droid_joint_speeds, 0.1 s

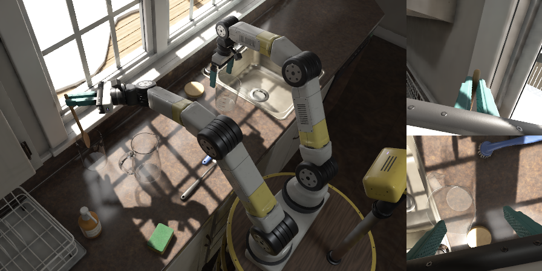R joints 9 28 0 72 -9 79 -8, 644 -293 209, 0 0 -100, 0 100 0, 110. L joints -8 35 -4 76 -107 54 -68, 860 310 380, 70 71 -7, 71 -71 1, 11. Camera 24 726 1294, 34 -51 -79, -78 -62 7

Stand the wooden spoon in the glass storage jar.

[0.00, 0.00, 0.00, 0.00, 0.00, 0.00, 0.00, 0.00, 0.15, 0.23, 0.02, -0.16, 0.24, -0.19, -0.14, 1.00]
